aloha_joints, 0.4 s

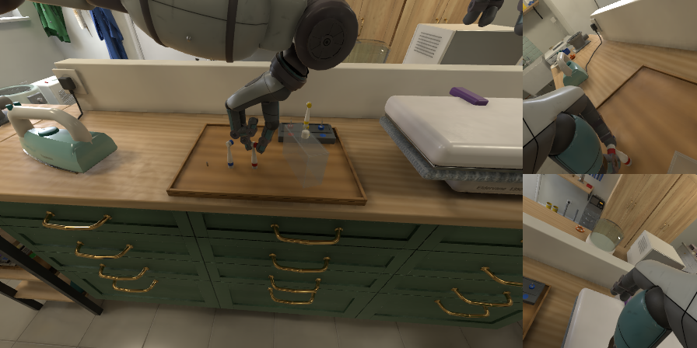R joints 149 48 -75 104 -98 97 -126, 730 -185 321, 0 0 -100, 100 0 0, 119, tips 21 -14 152, 30 130 154, 6 130 155. L joints 157 35 -113 114 101 -112 161, 642 172 83, -1 0 -100, 0 -100 0, 0, tips 21 -41 153, 25 -70 155, 9 -54 84. Torso joints 283. Camera 258 27 341, 73 24 -65, 31 -95 0
[2.749, 0.608, -1.967, 1.996, 1.766, -1.957, 2.808, 0.00, 0.021, -0.041, 0.153, 0.025, -0.070, 0.155, 0.009, -0.054, 0.084, 2.599, 0.833, -1.305, 1.810, -1.712, 1.689, -2.195, 1.00, 0.021, -0.014, 0.152, 0.030, 0.130, 0.154, 0.006, 0.130, 0.155, 0.283]

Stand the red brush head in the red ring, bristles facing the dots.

[2.788, 0.599, -1.957, 1.964, 1.758, -1.970, 2.720, 0.00, 0.024, -0.060, 0.147, 0.028, -0.052, 0.148, 0.009, -0.055, 0.080, 2.598, 0.833, -1.305, 1.809, -1.713, 1.688, -2.196, 1.00, 0.021, -0.014, 0.152, 0.030, 0.130, 0.154, 0.006, 0.130, 0.155, 0.283]
